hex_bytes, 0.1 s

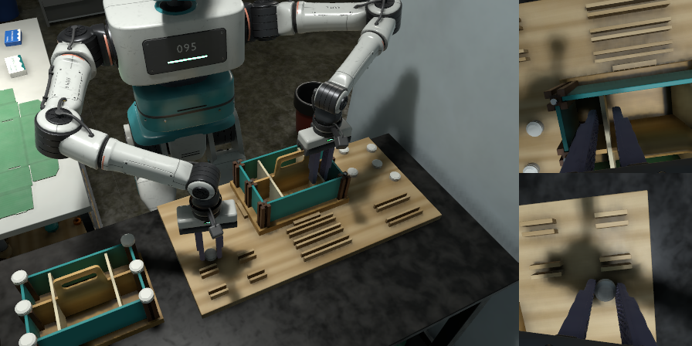R -97 942 630, 0 100 0, -98 0 -18, 30. L 178 882 838, 0 100 0, -90 0 -43, 22. Base. Camera 986, 2 72 69, 100 -2 0

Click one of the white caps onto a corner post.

7B6779722800800800D748037AD7218008008009FF800800800
